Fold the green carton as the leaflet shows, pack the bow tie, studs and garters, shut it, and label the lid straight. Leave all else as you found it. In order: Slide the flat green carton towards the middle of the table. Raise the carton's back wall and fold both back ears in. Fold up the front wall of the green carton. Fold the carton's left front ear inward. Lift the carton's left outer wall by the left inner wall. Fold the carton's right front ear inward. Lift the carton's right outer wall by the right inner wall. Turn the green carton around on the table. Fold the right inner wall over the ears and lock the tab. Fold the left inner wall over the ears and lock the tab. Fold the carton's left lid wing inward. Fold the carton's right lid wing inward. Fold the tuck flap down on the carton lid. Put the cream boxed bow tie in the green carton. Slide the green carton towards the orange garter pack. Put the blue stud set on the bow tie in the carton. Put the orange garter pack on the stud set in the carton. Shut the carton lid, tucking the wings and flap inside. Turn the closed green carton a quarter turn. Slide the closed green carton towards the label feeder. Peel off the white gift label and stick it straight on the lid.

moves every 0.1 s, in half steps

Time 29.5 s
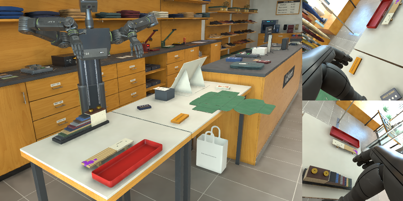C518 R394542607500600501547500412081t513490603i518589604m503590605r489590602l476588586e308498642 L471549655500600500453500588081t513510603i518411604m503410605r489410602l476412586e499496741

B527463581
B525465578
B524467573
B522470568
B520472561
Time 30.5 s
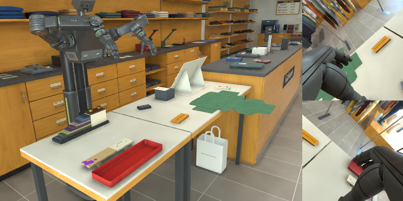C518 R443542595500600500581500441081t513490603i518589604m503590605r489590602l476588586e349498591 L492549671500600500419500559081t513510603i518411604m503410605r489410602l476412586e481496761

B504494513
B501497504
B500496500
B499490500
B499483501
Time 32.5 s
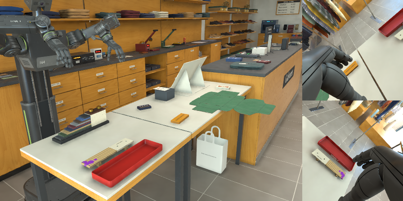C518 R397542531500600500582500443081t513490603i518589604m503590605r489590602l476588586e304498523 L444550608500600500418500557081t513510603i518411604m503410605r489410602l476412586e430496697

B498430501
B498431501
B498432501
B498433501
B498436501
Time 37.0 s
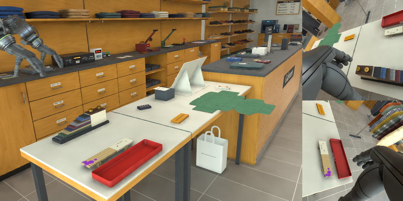C518 R385542476500600500599500515081t513490603i518589604m503590605r489590602l476588586e320498408 L366549564500600500401500485081t513510603i518411604m503410605r489410602l476412586e299496622

B503435588
B502436588
B502437586
B502438584
B502439582
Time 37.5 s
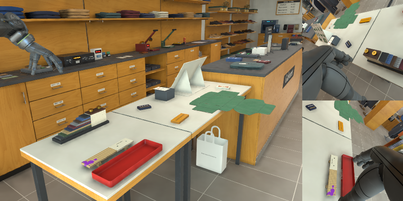C518 R396542489500600500590500544081t513490603i518589604m503590605r489590602l476588586e355498403 L351549566500600500410500456081t513510603i518411604m503410605r489410602l476412586e269496600

B502442579
B502445574
B502448570
B501452565
B500456560
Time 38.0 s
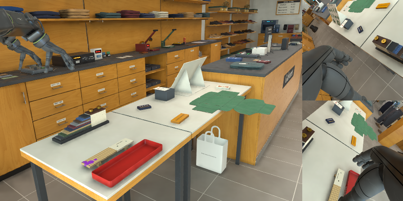C518 R402542500499600500577501564081t513490603i518589604m503590605r489590602l476588586e386498408 L340550565500600500423500436081t513510603i518411604m503410605r489410602l476412586e250496576

B500460554
B500464549
B500469542
B500474535
B500480528
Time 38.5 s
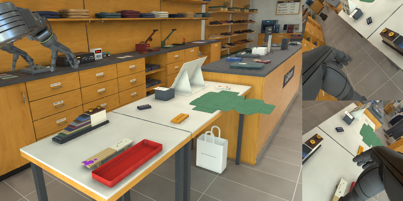C518 R404542508500600500565500576081t513490603i518589604m503590605r489590602l476588586e403498416 L333549562500600500435500424081t513510603i518411604m503410605r489410602l476412586e242496558

B500485521
B500490513
hold
B500496501
B500492500
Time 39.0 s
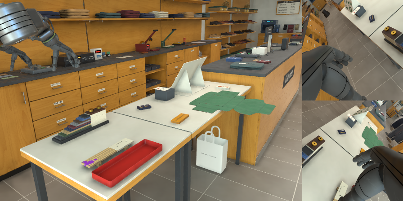C518 R405542511500600500562500579081t513490603i518589604m503590605r489590602l476588586e408498418 L331550561500600500438500421081t513510603i518411604m503410605r489410602l476412586e241496553

B500484500
B500476500
B500469500
B500462500
B500457500
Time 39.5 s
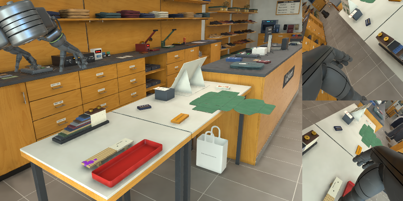C518 R417542501500600500562500579081t513490603i518589604m503590605r489590602l476588586e418498409 L343550552500600500438500421081t513510603i518411604m503410605r489410602l476412586e251496545

B500451500
B500447500
B500442500
B500438500
B500435500
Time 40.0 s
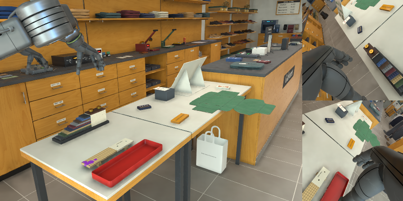C518 R440542484500600500562500579081t513490603i518589604m503590605r489590602l476588586e441498392 L366550534500600500438500421081t513510603i518411604m503410605r489410602l476412586e273496527

B500433499
B499431499
B500430500
B500431500
B500432500
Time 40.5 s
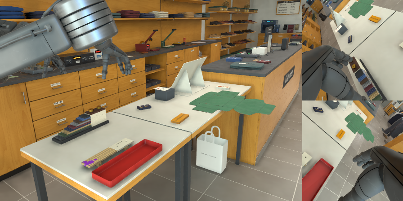C518 R466542463500600500562500579081t513490603i518589604m503590605r489590602l476588586e469498370 L391549514500600500438500421081t513510603i518411604m503410605r489410602l476412586e301496506

B500433500
B500435500
B500438499
B500442499
B500447500
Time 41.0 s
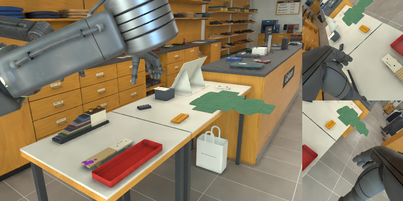C518 R492542442500600500562500579081t513490603i518589604m503590605r489590602l476588586e495498350 L418549493500600500438500421081t513510603i518411604m503410605r489410602l476412586e328496485

B500452500
B500458500
B500464500
B500470500
B500477500
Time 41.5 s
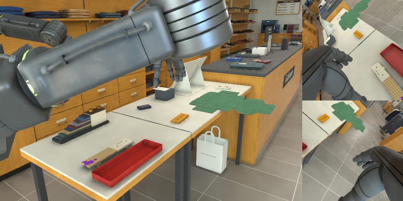C518 R510542429500600500562500579081t513490603i518589604m503590605r489590602l476588586e511498337 L436549480500600500438500421081t513510603i518411604m503410605r489410602l476412586e344496472

B500484500
B500492500
B500496502
B500495506
B500490513
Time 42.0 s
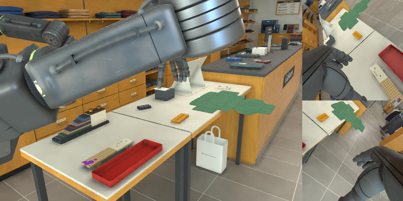C518 R511542428500600500561500579081t513490603i518589604m503590605r489590602l476588586e515498334 L437550478500600500439500421081t513510603i518411604m503410605r489410602l476412586e347496469

B500484520
B500479527
B500473534
B500468541
B500463548
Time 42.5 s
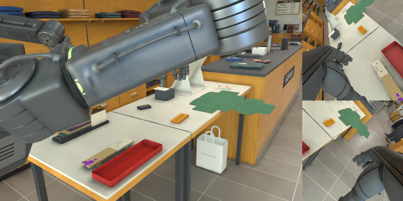C518 R513542433500600500553500585081t513490603i518589604m503590605r489590602l476588586e526498340 L433550475500600500447500415081t513510603i518411604m503410605r489410602l476412586e345496457

B500459553
B501455559
B501450564
B502446569
B502443573
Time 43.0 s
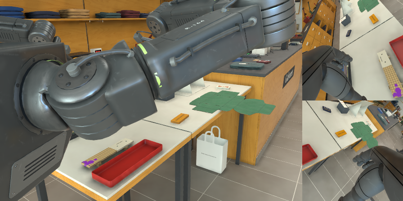C518 R512542444500600500533500594081t513490603i518589604m503590605r489590602l476588586e546498357 L426550468500600500467500406081t513510603i518411604m503410605r489410602l476412586e344496431

B502441577
B502438580
B503436583
B503434585
B503432587
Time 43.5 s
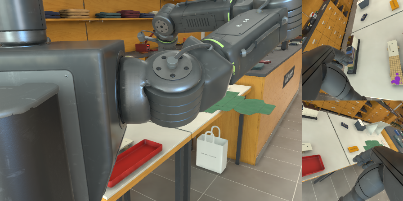C518 R509542458500600500504500600081t513490603i518589604m503590605r489590602l476588586e565498384 L419549456500600500496500400081t513510603i518411604m503410605r489410602l476412586e351496397

B503431588
B503431588
B503432588
B503432588
B503433587
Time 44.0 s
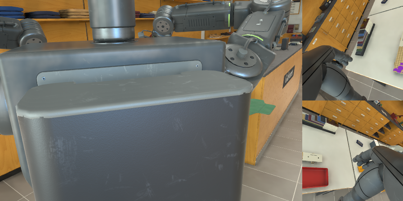C518 R499542473500600500470500595081t513490603i518589604m503590605r489590602l476588586e577498420 L416549440500600500530500405081t513510603i518411604m503410605r489410602l476412586e370496364

B503434585
B503436582
B503438579
B502441576
B502444572
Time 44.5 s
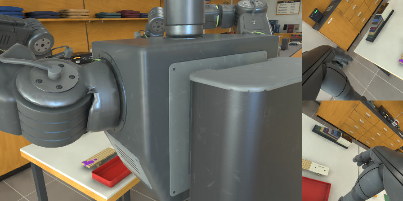C518 R488542483500600499444501583081t513490603i518589604m503590605r489590602l476588586e578498454 L417550427500600500556500417081t513510603i518411604m503410605r489410602l476412586e395496341

B501448567
B501452562
B501456557
B501460552
B500465546
